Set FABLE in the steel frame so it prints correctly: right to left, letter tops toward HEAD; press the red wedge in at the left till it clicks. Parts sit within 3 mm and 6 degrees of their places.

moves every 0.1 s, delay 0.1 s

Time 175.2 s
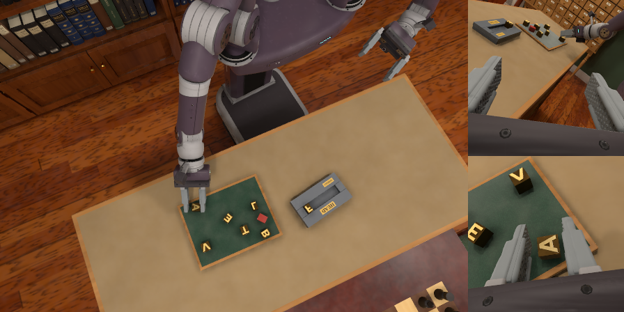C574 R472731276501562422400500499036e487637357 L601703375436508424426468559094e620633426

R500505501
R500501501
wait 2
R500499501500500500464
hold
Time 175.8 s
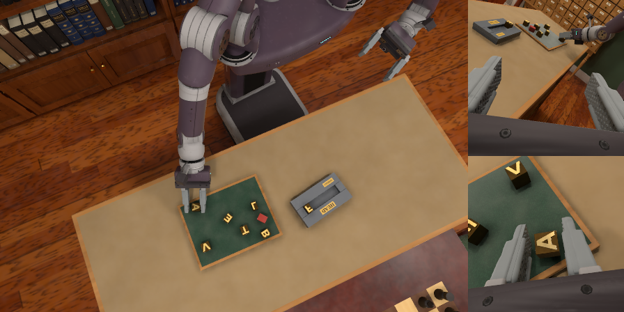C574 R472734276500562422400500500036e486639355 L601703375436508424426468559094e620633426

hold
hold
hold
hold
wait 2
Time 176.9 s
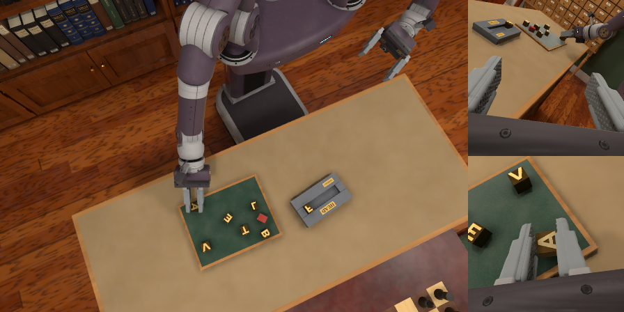C574 R472732276500562422400500500025e487635355 L601703375436508424426468559094e620633426

R511483502510503499500
R515488502514505499500
R518492503516506498500
R521495504517506498500
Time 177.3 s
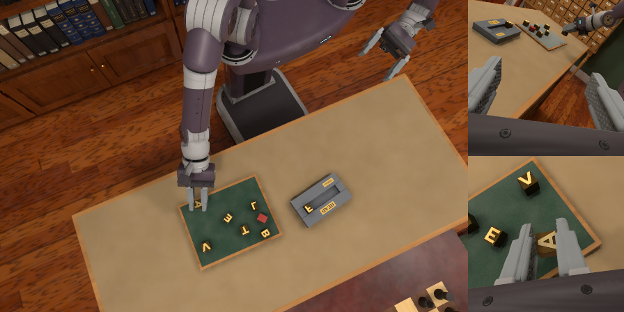C574 R476724277497572431400500505025e491627357 L601703375436508424426468559094e620633426

R523496504517506498500
R527497504515508498500
R532497503511510498500
R540496503505513499500
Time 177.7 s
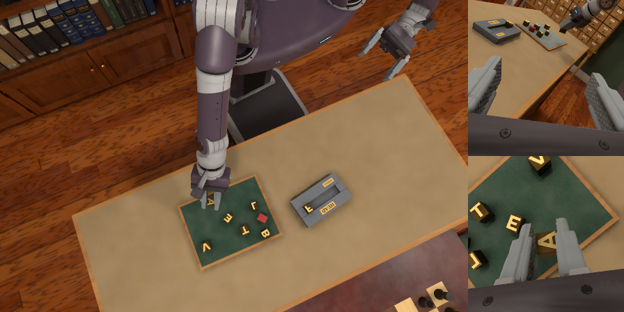C574 R485722279492586450401500515025e496617351 L601703375436508424426468559094e620633426

R548496502500515499500e527514515
R551497503495516501500
R550498501492515502500e528514508
R548498500491515503500e529510499
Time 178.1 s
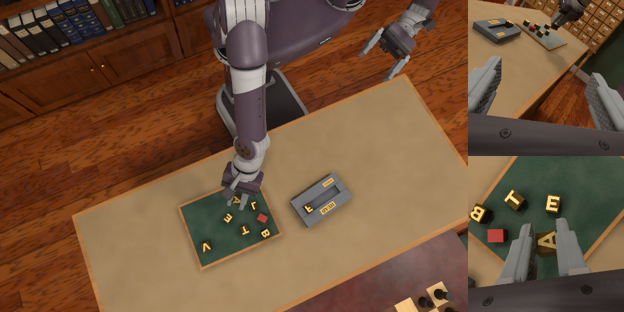C574 R504721280482587454407499536025e507623356 L601703375436508424426468559094e619633426

R546500500490515504500
R545501500490515505500
R544501500490515505500
R544503501491515506500
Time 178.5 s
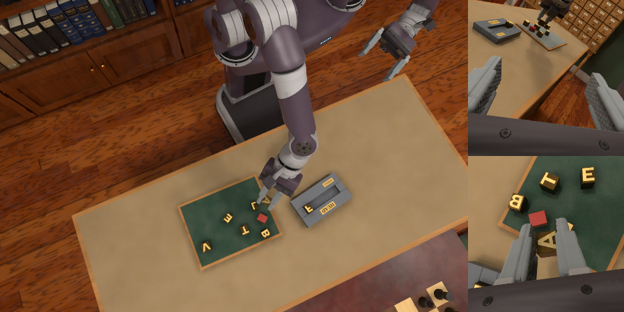C574 R523721280464577448417499555025e520629356 L601703375436508424426468559094e619633426

R546504501492515506500
R547505501493515506500
R547506502494516505500
R542506503496514503500
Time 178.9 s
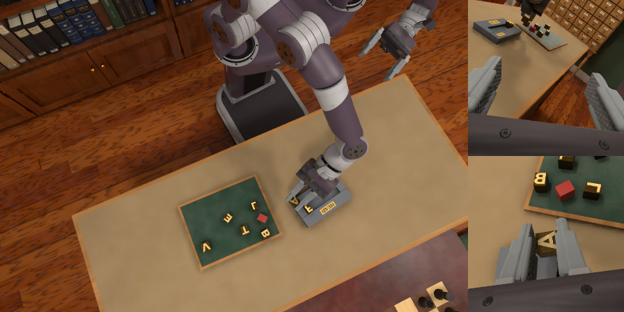C574 R542722280446567449431499573025e537641350 L601703375436508423426468559094e619633426

R534506503497511502500
R522505502499507501500
hold
R500500500
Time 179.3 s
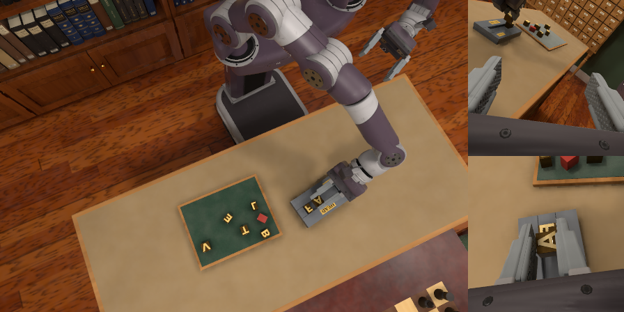C574 R558725281435562457445500583025e551654346 L601703375436508423426468559094e619633426

hold
hold
hold
hold
R498499500
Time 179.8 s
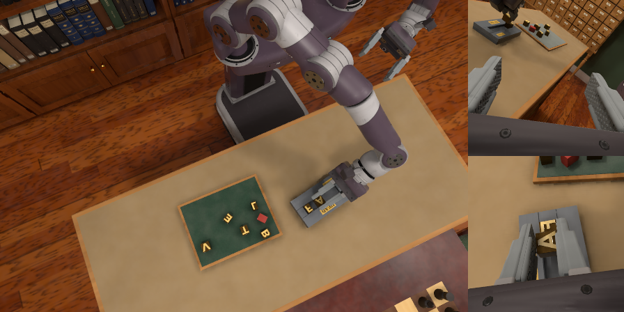C574 R558725281435562457445500583025e551654346 L601703375436507424426468559094e619633426

hold
hold
hold
R497500499
R495501498
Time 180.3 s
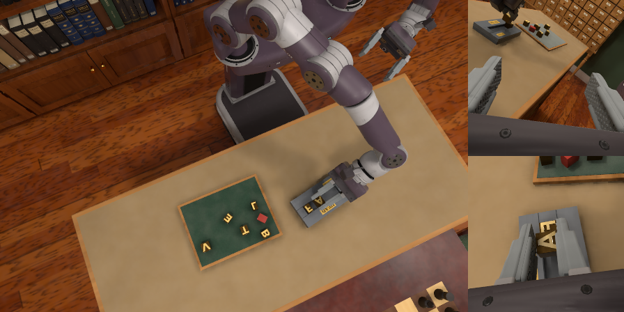C574 R558725281435562457445500583025e551654346 L601703375436507424426468559094e619633426

R494504498
R495507498
R496510499
R498511500
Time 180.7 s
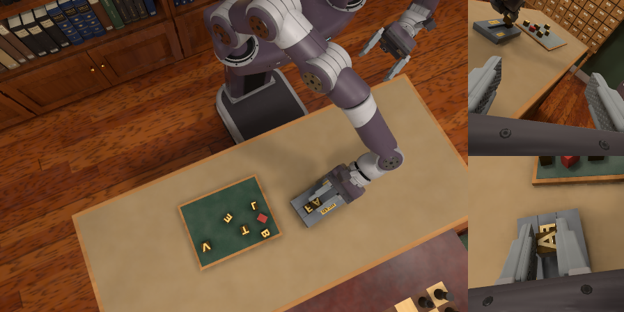C574 R556728280435562457445500583025e550655345 L601703375436508424426468559094e619633426

R498510500
R498508500
R498506500
R498505500
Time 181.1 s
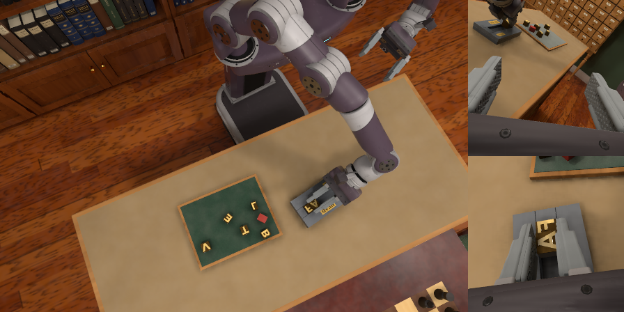C574 R556732280435562457445500583025e551658345 L601703375436508424426468559094e619633426

R497504500
R497503500
hold
hold
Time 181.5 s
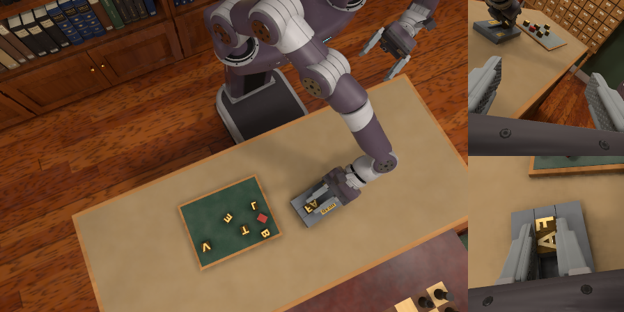C574 R556733280435562457445500583025e551659344 L601703375436507424426468559094e619633426

R498501500
R498500500500501499514
R499499500500501499510
hold
hold
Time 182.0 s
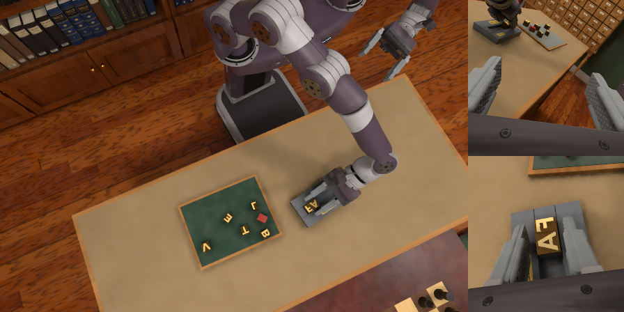C574 R556733280434562457446500584034e551659344 L601703375436508424426468559094e619633426

hold
R499495501
R498490501500500500506
R498484501
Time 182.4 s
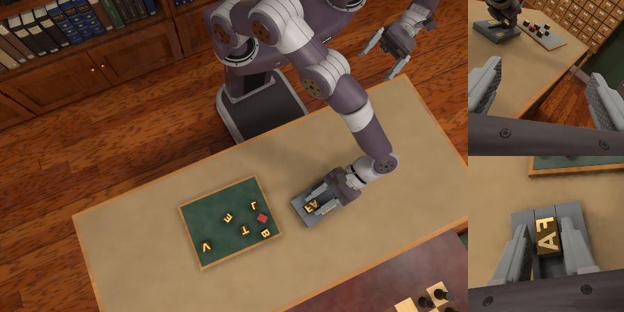C574 R556733280435562457445500584035e551659344 L601703375436507424426468559094e619633426

R499481501500500500515
R499481500
R499485500
R499491500
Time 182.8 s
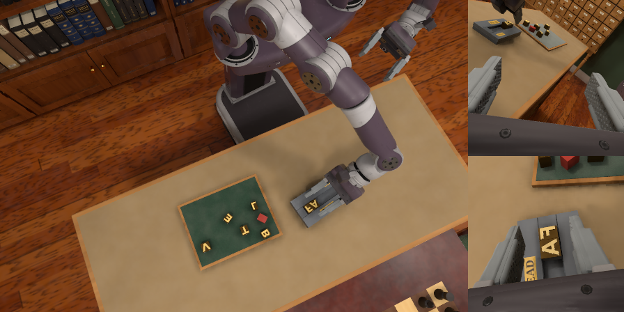C574 R555727280435562457445500584051e550654345 L601703375436507424426468559094e619633426

R499496501
hold
hold
hold
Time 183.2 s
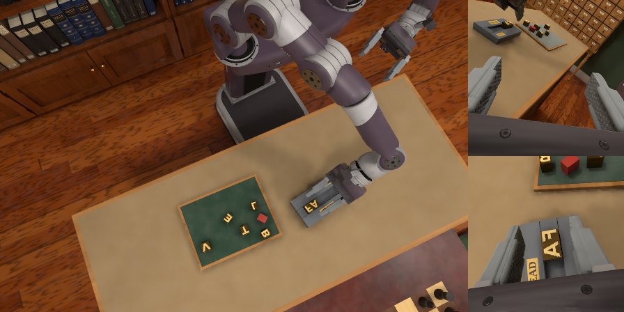C574 R555724280435562457445500584051e550652346 L601703375436507424426468559094e619633426

R498499499500499501500
R496497495500496503500
R493495491501492506500
R491493486503488509500
R489491481504484513500
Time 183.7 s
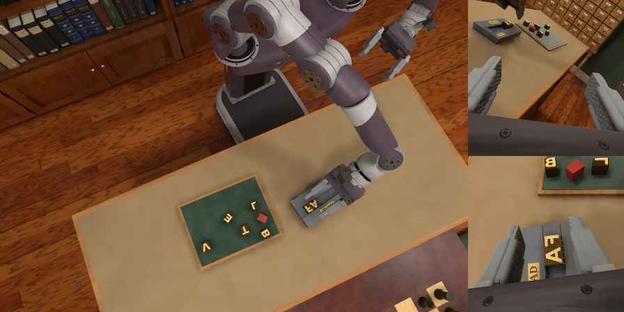C574 R554723278434560454441497580051e549652345 L601703375436507424426468559094e619633426

R488489477505481517500
R487487474506477521500
R487485471508473525500
R490485469510470530500
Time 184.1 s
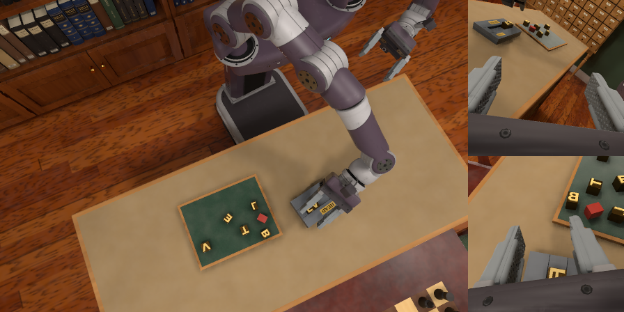C574 R550719270435551443427479565051e547651344 L601703375436507424426468559094e619633426

R493485469511467535500
R496486470513465540500
R500489473515463545500
R504494477516461550500
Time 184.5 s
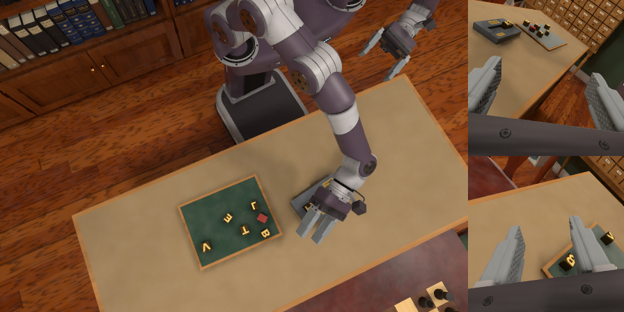C574 R547713255449532421429431518051e543649342 L601703375436507424426468559094e619633426

R508499482516459555500e483495497
R510505488515458560500e482497498 Le503500499
R511510494514458564500e481497498
R510511498511459566500
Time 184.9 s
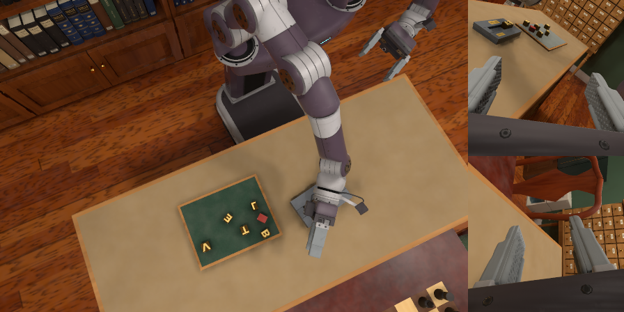C574 R549712247474524407489403478051e536647340 L601703375436507424426468559094e619633426

R506511501507460567500
R502508503502461566500e479493497
R498504503498463565500e479494499
R494502503494464564500e479494499
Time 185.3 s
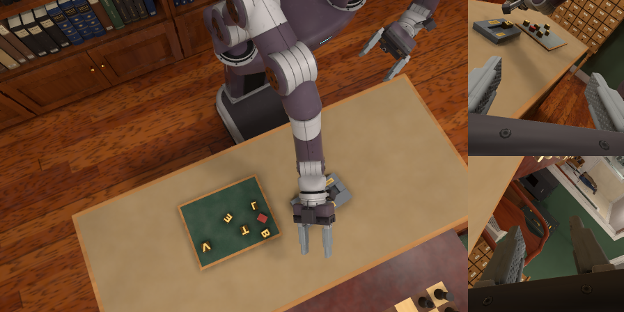C574 R553717246509529405589454494051e528644339 L601703375436508424426468559094e620633426

R492500503490465563500e480494499
R489499503487466561500e480494499
R487499503485468559500e481494500
R485499504484468558500e482494501
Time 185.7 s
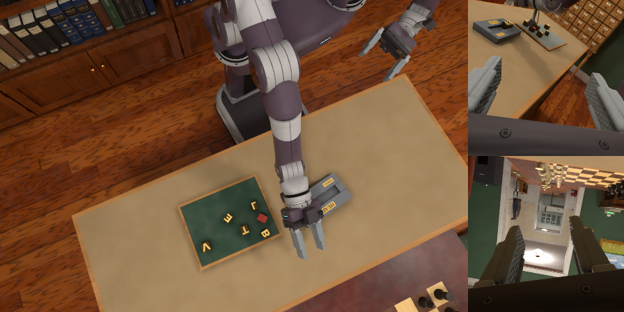C574 R551717247526533409587532537051e520642338 L601703375436508424426468559094e620633426

R484501506483468556500e482495502
R483502507483469554500
R482504509483470552500
R481505510483470549500
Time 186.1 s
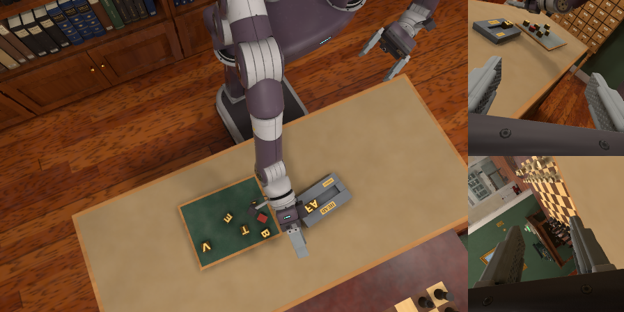C574 R544718249538540417500590544051e513639339 L601703375436508424426468559094e620633426

R480505510484471546500
R480505510485472543500
R481506510486473539500
R482506510487475535500
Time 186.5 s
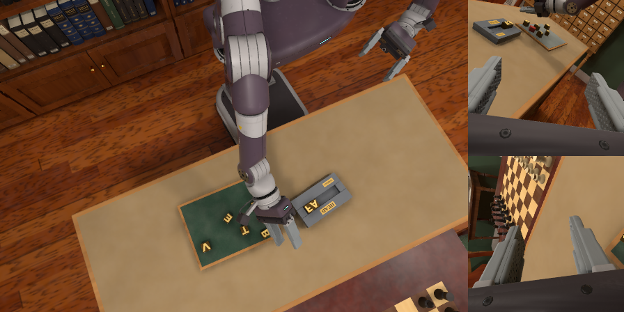C574 R536720253543548424431572507051e507637340 L601703375436508424426468559094e620633426

R482505510488477532500
R483504509490480529500
R485504508491482524500
R488504507493484520500
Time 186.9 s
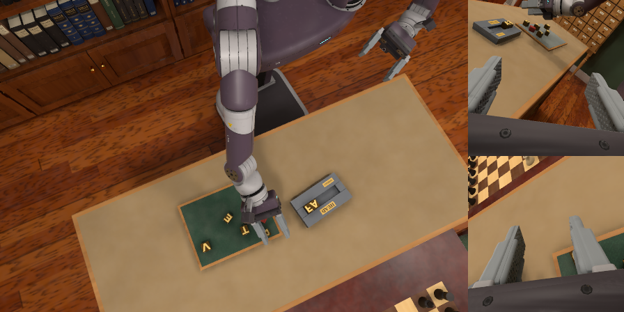C574 R529723256543555429410530469051e503637342 L601703375436508424426468559094e620633426

R490503506494487516500e496498500
R492501504495490513500e497497500
R494501503497494509500e498498500
R497500502499497504500
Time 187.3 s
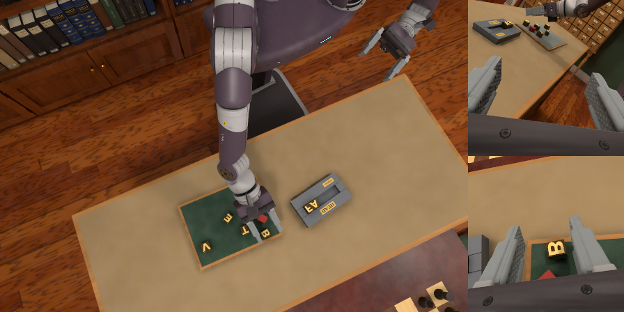C574 R525724259543559432414504449051e501636343 L601703375436508424426468559094e620633426

R499499502500499501500
hold
hold
hold
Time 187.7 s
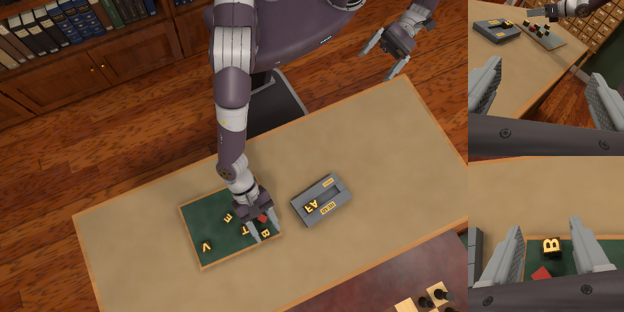C574 R524725259542560433415500447051e500636343 L601703375436508424426468559094e620633426

hold
hold
R500499501
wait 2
R501503499499500500492
R502507497499500500486
R503511496
R502513496
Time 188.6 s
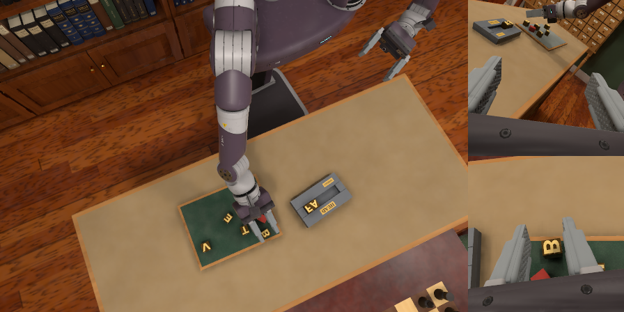C574 R525727258542560432415500447037e501637342 L601703375436508424426468559094e620633426

R501513498
R500512500
R500510501
R500507500500500500503
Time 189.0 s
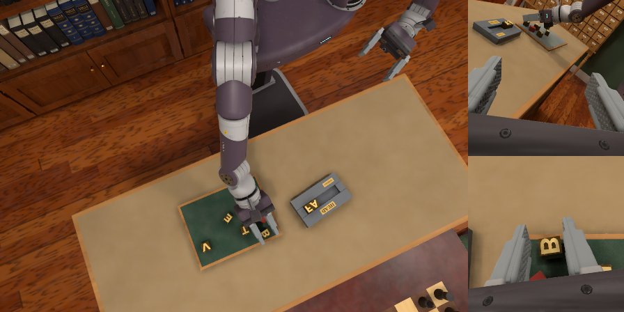C574 R525733257542560432415500447037e501642340 L601703375436508424426468559094e620633426

hold
R500500501500500500497
hold
hold
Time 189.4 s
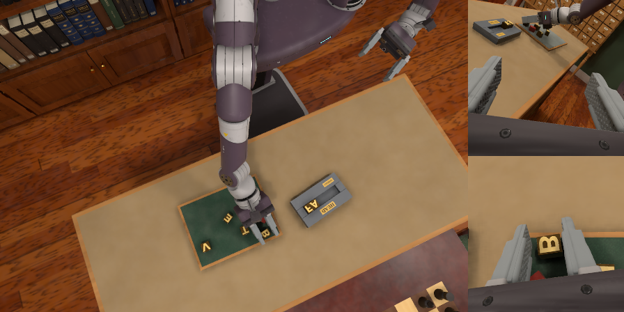C574 R525734257542560432415500447036e501644339 L601703375436508424426468559094e620633426

hold
hold
R499499500499500500464
hold
R499499501
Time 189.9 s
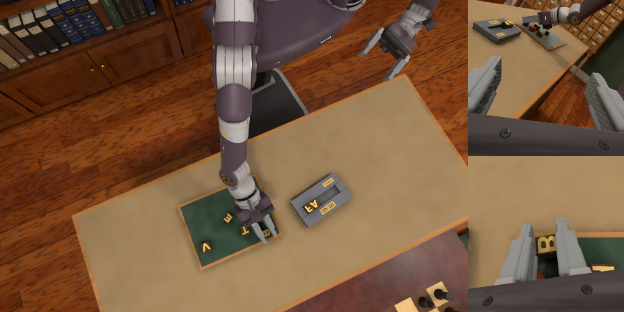C574 R525734257542560432415500447025e501644339 L601703375436508424426468559094e620633426

hold
R500496501
R500489501
R501482501500499500500
R502478503500497500500
